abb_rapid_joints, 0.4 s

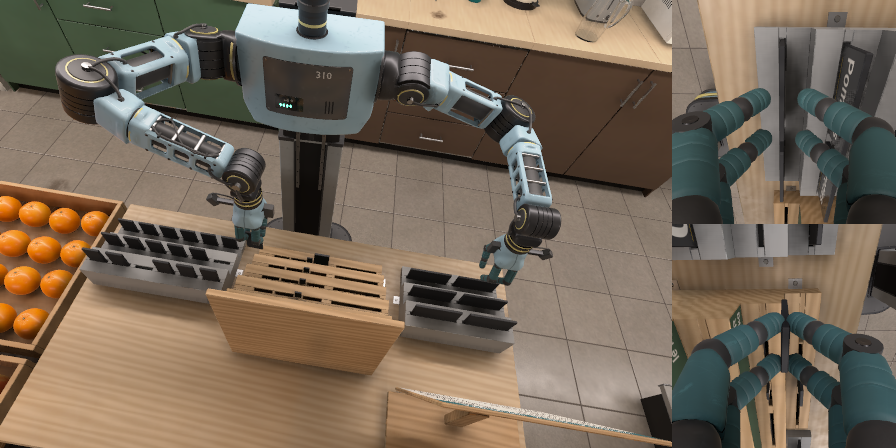R joints 104 35 -112 120 93 -73 -94, 376 -90 988, 0 -1 -100, -100 7 0, 0, tips 19 -7 131, 19 9 131, -19 8 131, -19 -8 131. L joints -19 73 17 100 -106 90 0, 379 507 944, 0 0 -100, 100 -7 0, 19, tips 19 18 131, 19 -17 131, -19 -18 131, -19 17 131. Torso joints 762. Base. Camera 858 76 1754, -58 3 -82, -8 99 9
T_ROB_R: MoveAbsJ [104.3,35.3,-112.1,120.0,93.3,-72.9,-94.1], vmax, fine, tool0;
T_ROB_R: g_MoveTo 0.2;
T_ROB_R: Set_thumb [18.6,-6.9,131.0];
T_ROB_R: Set_index [18.6,9.5,131.2];
T_ROB_R: Set_middle [-18.6,8.3,130.8];
T_ROB_R: Set_ring [-18.6,-8.3,130.8];
T_ROB_L: MoveAbsJ [-19.3,73.1,17.3,99.5,-106.3,89.8,0.4], vmax, fine, tool0;
T_ROB_L: g_MoveTo 18.8;
T_ROB_L: Set_thumb [18.6,17.5,131.1];
T_ROB_L: Set_index [18.6,-17.5,130.6];
T_ROB_L: Set_middle [-18.6,-17.5,131.2];
T_ROB_L: Set_ring [-18.6,17.5,130.6];
Set_torso [762.2];
Set_base [0.0,0.0,0.0];

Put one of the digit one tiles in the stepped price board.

T_ROB_R: MoveAbsJ [97.1,15.9,-111.7,111.4,89.0,-69.0,-81.6], vmax, fine, tool0;
T_ROB_R: g_MoveTo 0.0;
T_ROB_R: Set_thumb [18.6,6.1,124.6];
T_ROB_R: Set_index [18.6,-10.5,121.6];
T_ROB_R: Set_middle [-18.6,-9.7,121.4];
T_ROB_R: Set_ring [-18.6,9.7,121.4];
T_ROB_L: MoveAbsJ [-19.4,73.1,17.4,99.6,-106.3,89.9,0.5], vmax, fine, tool0;
T_ROB_L: g_MoveTo 19.5;
T_ROB_L: Set_thumb [18.6,18.1,131.1];
T_ROB_L: Set_index [18.6,-17.8,130.7];
T_ROB_L: Set_middle [-18.6,-17.9,130.7];
T_ROB_L: Set_ring [-18.6,17.8,130.7];
